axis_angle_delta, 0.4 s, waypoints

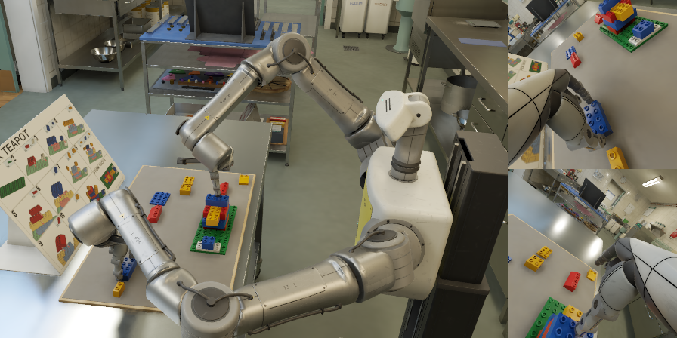R 542 -134 972, 2 -29 -96, 7 -96 29, 76, tips 9 -12 132, 16 112 134, 6 47 80, -11 44 71. L 699 187 878, 0 0 -100, -6 100 0, 39, tips 12 -13 134, 17 -87 135, 7 -48 68, -11 -46 60. Base. Camera 242 1046 1702, 14 -85 -50, -98 -18 3

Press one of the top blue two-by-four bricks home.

right position: 0.2 0.7 -1.0; rotation: -0.97 -0.16 0.15 1.0; gripper: 7.3; thumb: 0.0 0.3 0.2; index: 0.0 0.0 0.0; middle: 0.0 0.0 0.0; ring: 0.0 0.0 0.0
left position: 0.0 0.0 -0.1; rotation: -0.91 -0.42 0.01 0.1; gripper: 2.3; thumb: 0.1 -1.8 -0.2; index: 0.0 1.8 -0.3; middle: 0.0 0.0 0.0; ring: 0.0 0.0 0.0
base: 0.0 0.0 0.0
